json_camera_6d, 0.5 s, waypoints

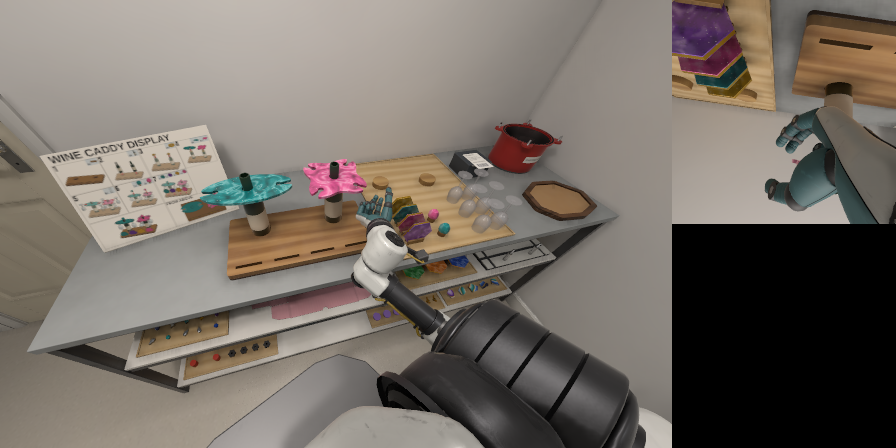R 132 -78 649, 27 -87 41, -32 31 89, 40, tips 15 19 124, 23 75 125, 6 75 125, -10 40 66, -21 40 59. Base. Head -35 45. Camera 622, 3 -68 -74
{"arm": {"position": [0.132, -0.078, 0.649], "rotation": [0.907, 0.371, 0.198, -0.324, 0.315, 0.892], "gripper": 0.040, "thumb": [0.015, 0.019, 0.124], "index": [0.023, 0.075, 0.125], "middle": [0.006, 0.075, 0.125], "ring": [-0.010, 0.040, 0.066], "little": [-0.021, 0.040, 0.059]}, "base": [0.000, 0.000, 0.000], "head": [-0.608, 0.784]}

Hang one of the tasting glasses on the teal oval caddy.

{"arm": {"position": [0.203, -0.100, 0.673], "rotation": [0.595, 0.733, 0.331, -0.382, -0.104, 0.918], "gripper": 0.041, "thumb": [0.015, 0.019, 0.124], "index": [0.023, 0.075, 0.125], "middle": [0.006, 0.075, 0.125], "ring": [-0.010, 0.040, 0.066], "little": [-0.021, 0.039, 0.059]}, "base": [0.000, 0.000, 0.000], "head": [-0.607, 0.784]}
